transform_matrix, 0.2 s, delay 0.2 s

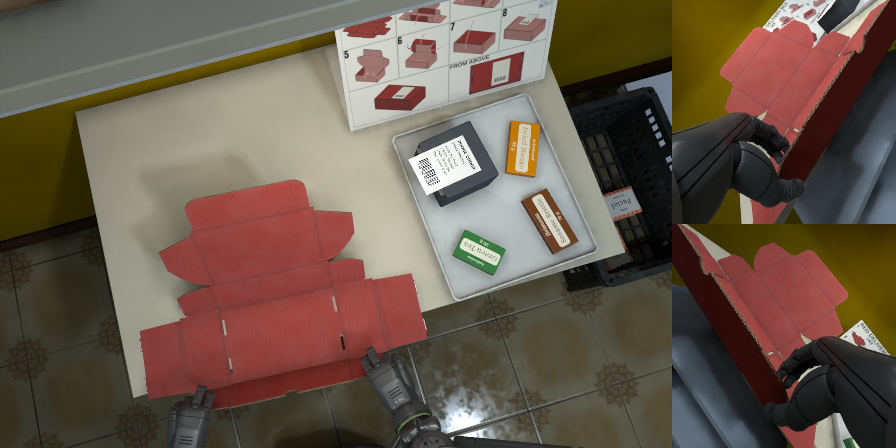R 476 -162 47, 34 0 -94, 89 34 32, 24, tips 13 21 104, 19 58 105, 5 58 105, -8 34 55, -18 33 50. L 476 149 47, 34 0 -94, -88 34 -32, 25, tips 13 -21 104, 20 -58 106, 5 -58 105, -8 -34 55, -18 -33 50. Base. Camera 538 -101 1052, 20 -4 -98, -21 -98 0
right matrix: -0.316 0.887 0.337 0.476 0.942 0.336 0.000 -0.162 -0.114 0.317 -0.942 0.047; gripper: 0.024; thumb: 0.013 0.021 0.104; index: 0.019 0.058 0.105; middle: 0.005 0.058 0.105; ring: -0.008 0.034 0.055; little: -0.018 0.033 0.050
left matrix: -0.323 -0.882 0.342 0.476 -0.939 0.343 -0.002 0.149 -0.115 -0.322 -0.940 0.047; gripper: 0.025; thumb: 0.013 -0.021 0.104; index: 0.020 -0.058 0.106; middle: 0.005 -0.058 0.105; ring: -0.008 -0.034 0.055; little: -0.018 -0.033 0.050
base: 0.000 0.000 0.000

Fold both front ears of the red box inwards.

right matrix: -0.317 0.886 0.338 0.476 0.941 0.337 -0.001 -0.162 -0.115 0.317 -0.941 0.047; gripper: 0.018; thumb: 0.013 0.025 0.104; index: 0.019 0.054 0.105; middle: 0.005 0.055 0.105
left matrix: -0.323 -0.883 0.340 0.476 -0.939 0.343 0.000 0.149 -0.117 -0.320 -0.940 0.047; gripper: 0.016; thumb: 0.013 -0.026 0.105; index: 0.020 -0.052 0.106; middle: 0.005 -0.053 0.105
